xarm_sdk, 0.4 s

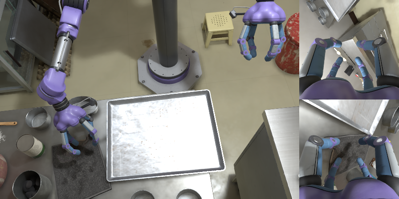R 793 -529 58, 57 17 -81, 75 -52 42, 86, tips 0 -53 179, 53 0 179, 0 53 179, -53 0 179. L 713 202 285, 68 -18 -71, -73 -10 -68, 70, tips 0 44 179, 44 0 179, 0 -45 179, -45 0 179. Camera 1230 -235 1094, -48 1 -88, 20 97 -10
right.set_servo_cartesian([792.5, -528.6, 57.5, 152.7, -24.8, 67.3])
right.set_gripper_position(375)
right.move_thumb(0.0, -52.9, 179.1)
right.move_index(53.1, 0.1, 178.9)
right.move_middle(-0.1, 52.9, 178.8)
right.move_ring(-53.4, -0.2, 179.3)
left.set_servo_cartesian([713.0, 201.5, 284.5, -136.2, -11.4, -93.2])
left.set_gripper_position(305)
left.move_thumb(0.0, 44.5, 178.5)
left.move_index(44.4, -0.3, 178.6)
left.move_middle(0.2, -45.1, 178.7)
left.move_ring(-44.6, 0.3, 179.2)

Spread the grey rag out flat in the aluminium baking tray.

right.set_servo_cartesian([793.5, -530.9, 51.2, 152.7, -24.8, 66.2])
right.set_gripper_position(412)
right.move_thumb(0.0, -58.9, 179.1)
right.move_index(58.1, 0.1, 178.9)
right.move_middle(-0.1, 58.9, 178.8)
right.move_ring(-58.4, -0.2, 179.3)
left.set_servo_cartesian([713.1, 201.7, 284.5, -136.2, -11.4, -93.2])
left.set_gripper_position(304)
left.move_thumb(0.0, 44.3, 178.5)
left.move_index(44.1, -0.1, 178.8)
left.move_middle(0.2, -45.5, 178.7)
left.move_ring(-44.5, 0.2, 179.2)
